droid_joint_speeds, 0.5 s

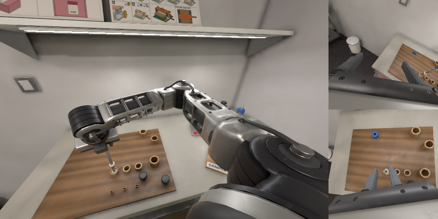R joints 91 36 -91 117 -120 95 99, 473 -139 1046, 49 -17 -85, -33 -94 0, 30. L joints 128 81 -114 139 -122 57 59, 450 247 1169, 82 -17 -54, -20 -98 1, 110. Torso joints 468. Base. Head -48 29. Camera 101 -67 1368, 59 -65 -48, -74 -67 0

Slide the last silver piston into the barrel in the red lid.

[-0.13, -0.01, -0.09, -0.01, -0.17, -0.09, 0.06, 0.73, 0.00, 0.00, 0.00, 0.00, 0.00, 0.00, 0.00, 0.00, 0.000, 0.000, 0.000, 0.000, 0.00, 0.00]
